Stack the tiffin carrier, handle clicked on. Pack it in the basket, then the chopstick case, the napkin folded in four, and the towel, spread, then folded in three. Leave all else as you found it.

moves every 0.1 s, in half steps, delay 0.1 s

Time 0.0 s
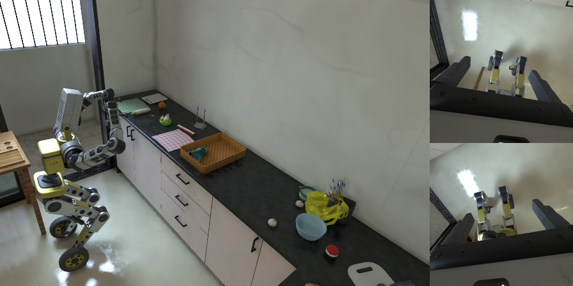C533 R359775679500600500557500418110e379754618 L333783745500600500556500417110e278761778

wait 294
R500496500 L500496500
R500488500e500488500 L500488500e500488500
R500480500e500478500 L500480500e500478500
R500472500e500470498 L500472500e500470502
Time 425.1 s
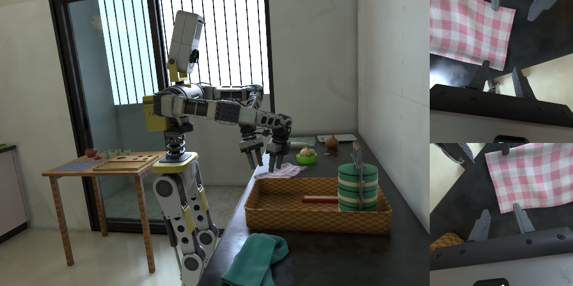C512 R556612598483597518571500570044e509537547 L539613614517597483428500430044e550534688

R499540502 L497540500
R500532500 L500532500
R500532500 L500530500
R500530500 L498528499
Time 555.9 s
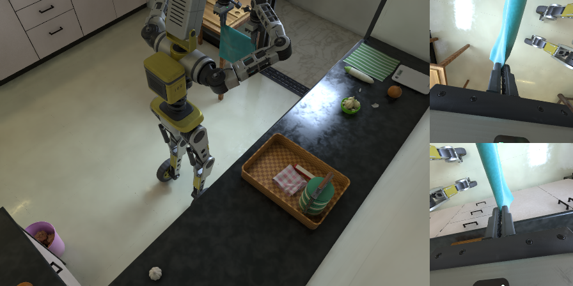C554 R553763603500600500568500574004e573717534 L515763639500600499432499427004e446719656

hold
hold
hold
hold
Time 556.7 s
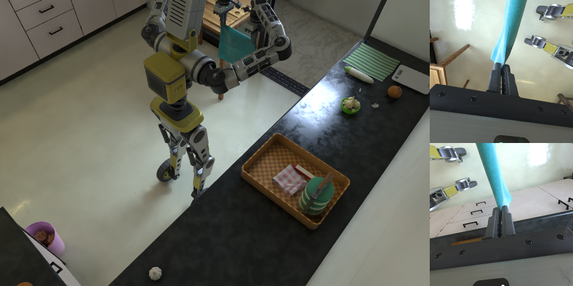C554 R553763603500600500568500574004e573717534 L515763639500600499432499427004e446719656

B502500485
B503500479
L502500499 B503500472
R500500498 B504500465
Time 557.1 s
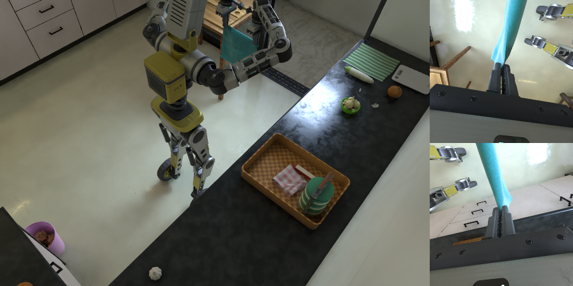C554 R556763600500600500571500571004e573717530 L519763637500600499429499430004e451719657

B505500459
B506500453
R502500500 B507499448
R500500498500502500500 L500500500500502500500 B508499442
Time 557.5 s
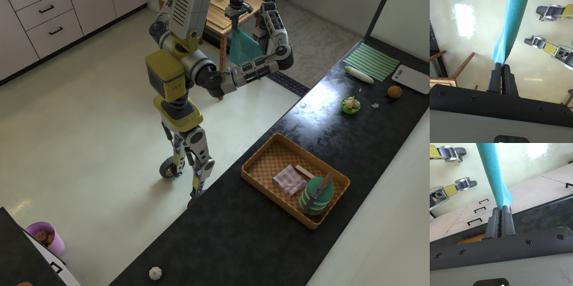C554 R564763589500600500578500562004e573717517 L532763630500600499421499438004e467719659

R500500498 B508500437
L500500498 B508500433
B509499429
B510499426
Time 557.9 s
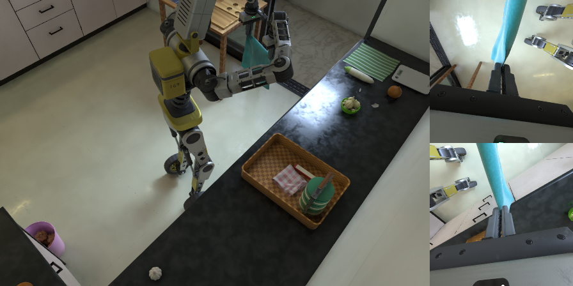C554 R574763570500600500589500546004e569717498 L550763617499600499411499455004e492719658

R502500499 L502500499500502500500 B510499423
B510499420
B510499418
R499500498500502500500 B510500417
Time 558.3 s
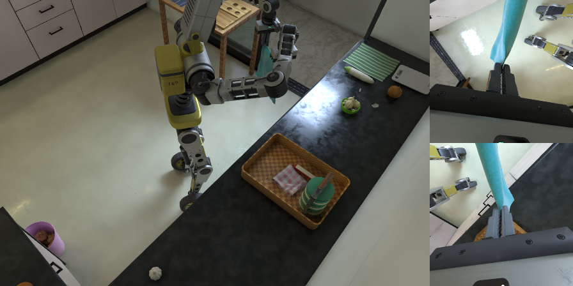C554 R582763542500600500598500521004e556717471 L571763593499600500402499480004e529719646

B510500416
B511499416
B511499417
B510499418
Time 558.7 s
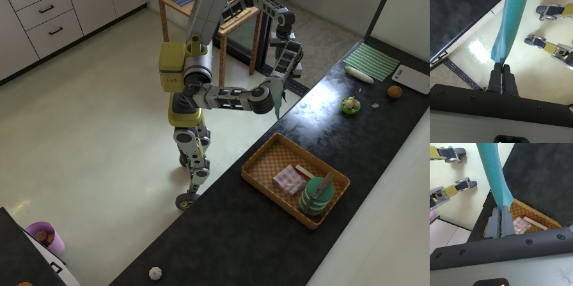C554 R581763513500600500600500495004e538717452 L584763566499600500400499506004e557719628

B510499419
B510499421
B510500424
R502500500 B509500427
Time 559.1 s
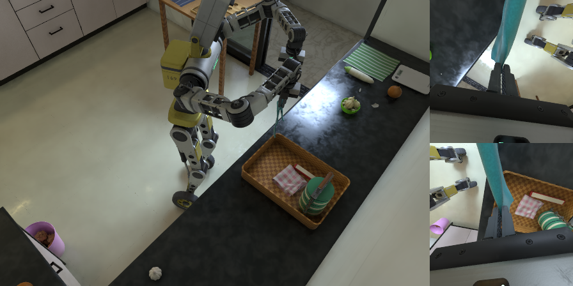C554 R575763490500600500596500473004e523717441 L590763541499600500404499527004e574719610

B509499431
B508499435
B508500440
B507500445
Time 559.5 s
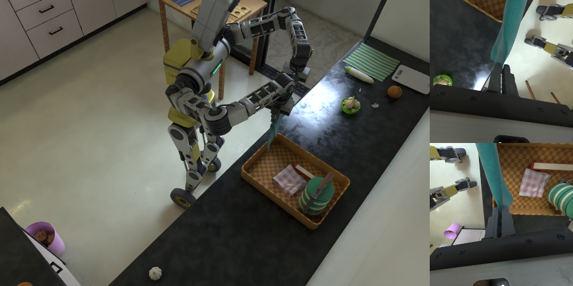C554 R565763469500600500588500453004e504717432 L590763515499600500412499547004e589719587

B506500451
L500500502 B505499456
B505500462
B504500469
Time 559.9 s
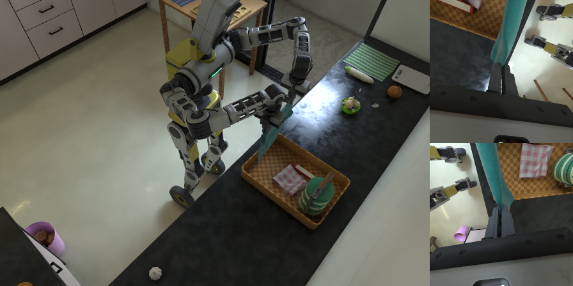C554 R555763455500600500580500440004e488717428 L586763498499600500420499560004e596719568

R501500502 B503500475
L501500502 B502500482
R501500502500500500500 L501500502500500500500 B502500489
L501500502
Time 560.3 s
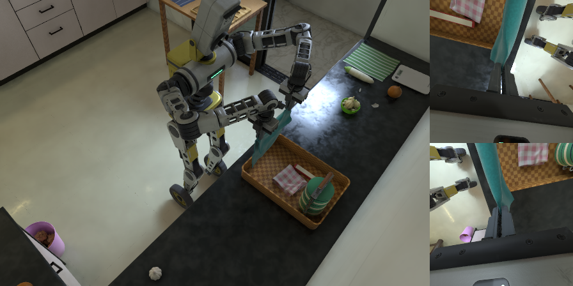C554 R549763449500600500575500434004e480717427 L584763489499600500425499566004e599719559

R502500500
hold
hold
hold
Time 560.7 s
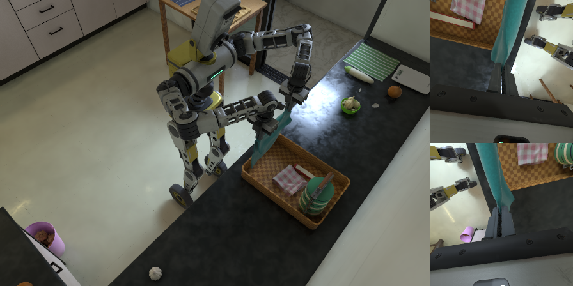C554 R549763449500600500575500434004e480717427 L584763488499600500425499566004e600719558

hold
hold
hold
hold
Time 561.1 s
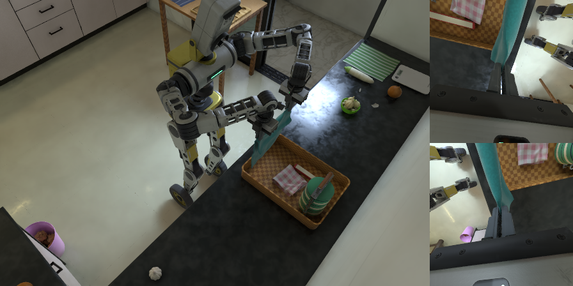C554 R549763449500600500575500434004e480717427 L584763488499600500425499566004e600719558

hold
hold
hold
hold
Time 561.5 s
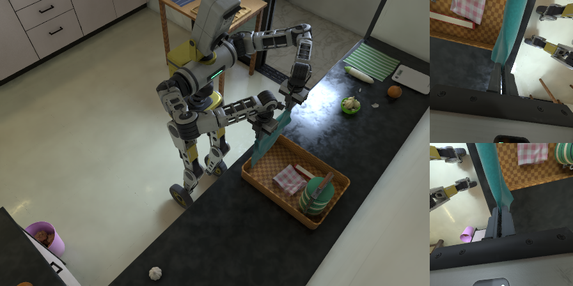C554 R549763449500600500575500434004e480717427 L584763488499600500425499566004e600719558

hold
hold
R502502499 L502502499
R518508486 L518508486
R538518470 L538518472
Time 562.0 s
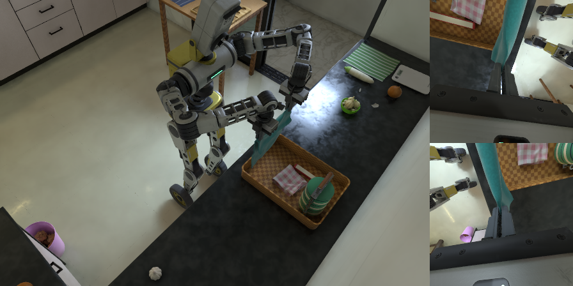C554 R549763448500600500575500434004e480717427 L584763488499600500425499566004e600719558

R556528456 L556528458
R563534452 L564534450
R559540453 L561540453
R551548459e541524516 L551548461e494520466
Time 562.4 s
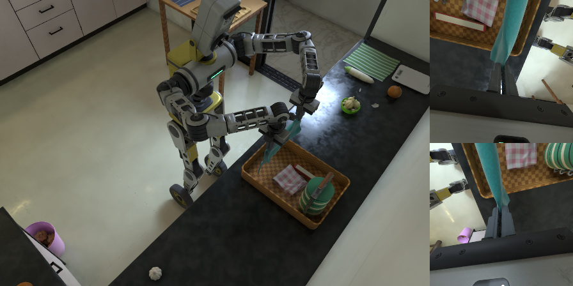C554 R561770439500600500575501434004e489722429 L596770478499600501425499566004e599723551

R538560470e533528510 L538558470
R524566479e520532503 L523566481499500498500
R506566491e505528495 L508566494
R492560506 L492560506
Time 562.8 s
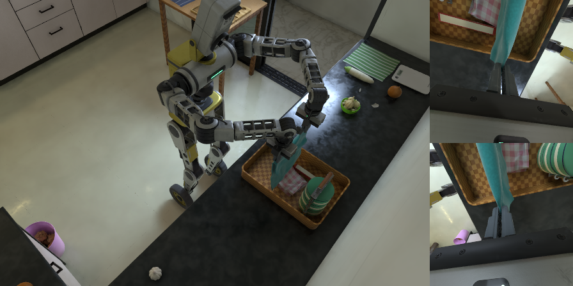C554 R568783433500600500575500434004e496728432 L603783473500600500425500566004e598729545

R476550521500502500500 L476550521
R466542531 L466542531
R461542534 L460540536
R461544534 L460542536
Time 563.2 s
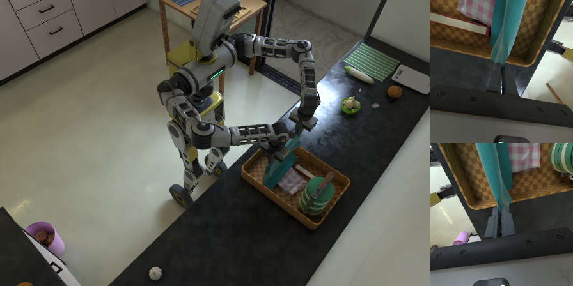C554 R563794438500600500575500434004e492733428 L598794478500600500425500566004e601733549

R461544534 L463546534
R463544534 L463546532
R463544532e482510489 L463544532e505512520
R463546532e483510492 L463544532e505512514
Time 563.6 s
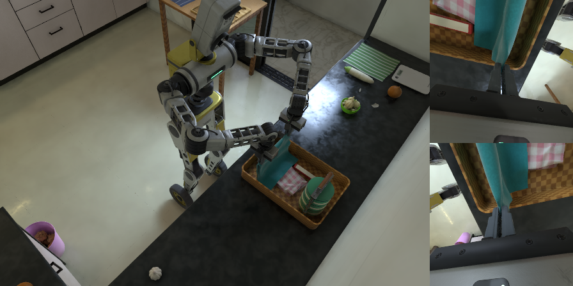C554 R555803446500600500575500434004e487736425 L589804485500600500425500566004e603737555

R463546532e485514492 L463544532e504512516
R464544530 L463544532
R469538527 L468540529
R474532522 L476532523
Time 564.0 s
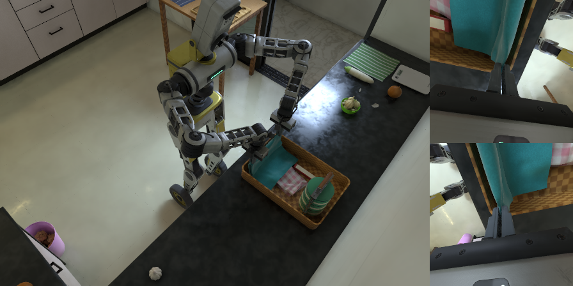C554 R547813452500600500575500434004e483739423 L582813492500600500425500566004e604740558

R485518513 L486518513
L495506505
R500500500
hold
hold
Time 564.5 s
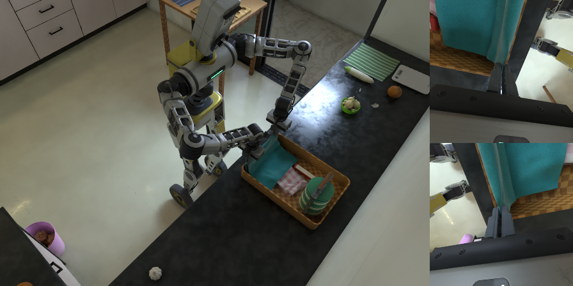C554 R544816455500600500575500434004e482741423 L579817494500600500425500566004e605742559

hold
R511490490 L513488489500502500500
R524480477 L527480476
R535482467 L535484467
R540492464 L540492464
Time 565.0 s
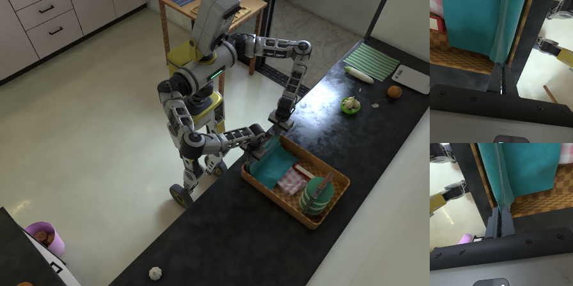C554 R547814453500600500575500434004e483740423 L582814492500600500425500567004e604742558

R544502463 L544500461
R545508460e530504513 L544510461
R544516461 L543518461
R542524463 L542524463e490512465
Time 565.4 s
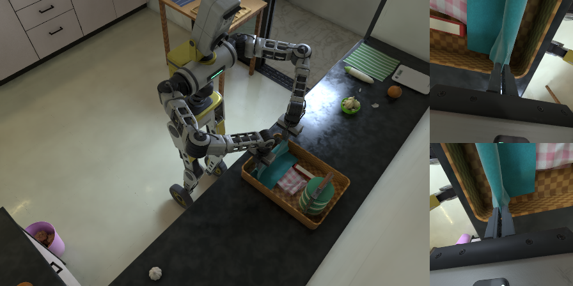C554 R556814444499600500575501434004e488741425 L591814484499600500425499567004e603743553

R537532466 L539530466
R535536467 L536536470
R529542472 L531542475
R526544478 L526544478
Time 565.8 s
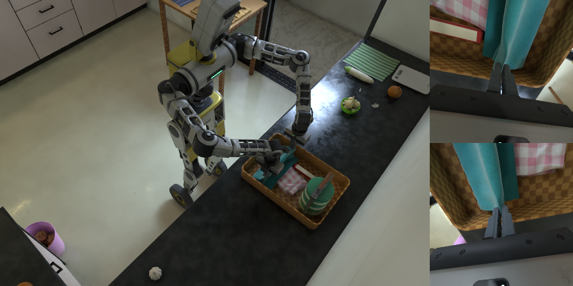C554 R565822436500600501575501434004e497748430 L600822475499600500425499567004e600749544

R518542484 L518542484
R513538489 L513538489
R508536492 L508536492
R508534494 L508534494
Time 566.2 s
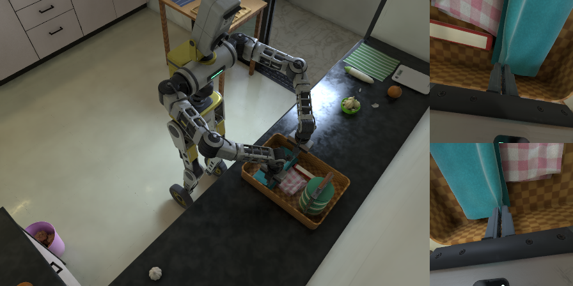C554 R569831433500600500575500434004e500754433 L604831472500600500425500567004e597754540

R505520495 L505522495
hold
hold
hold
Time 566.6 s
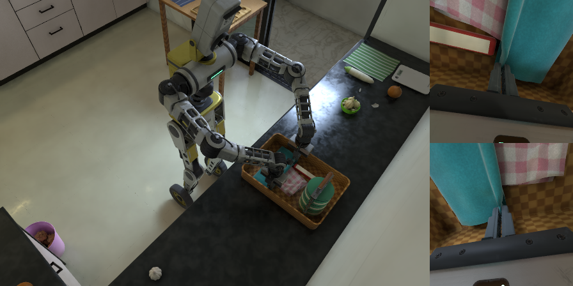C554 R570835432500600500575500434004e501756434 L605835471500600500425500567004e597756539

hold
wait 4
R500500500500500500524 L500500502500500500524
hold
L500500500
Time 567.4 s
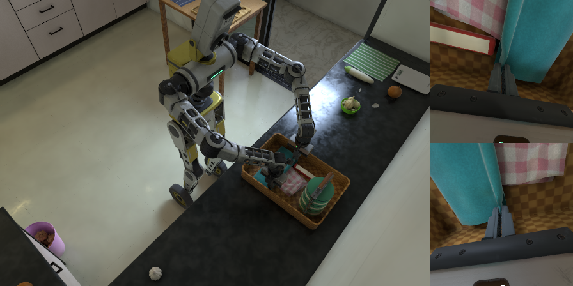C554 R570834432500600500575500434011e501756434 L605835471500600500425500566014e597756539

hold
hold
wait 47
R505494497 L503496497
R511486490 L511488490
